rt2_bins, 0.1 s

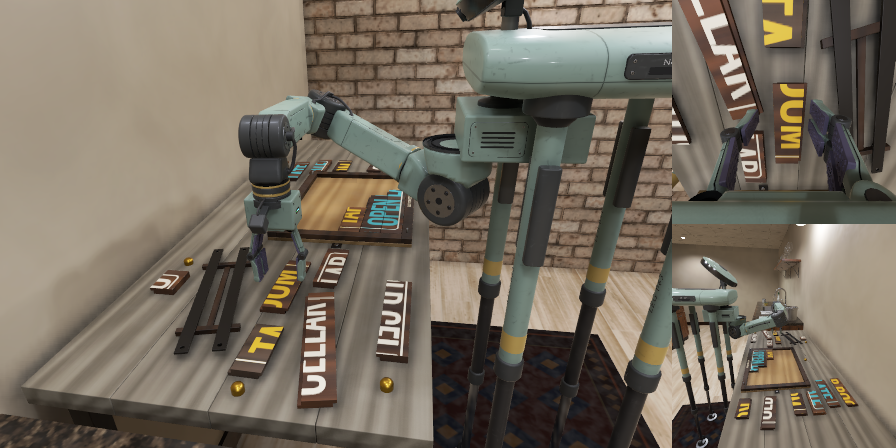R 537 202 74, 0 0 -100, 100 -2 0, 64. Base. Camera 301 844 479, 18 -89 -42, -98 -18 -4

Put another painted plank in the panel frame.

0 128 149 128 128 128 128 119 128 128 128
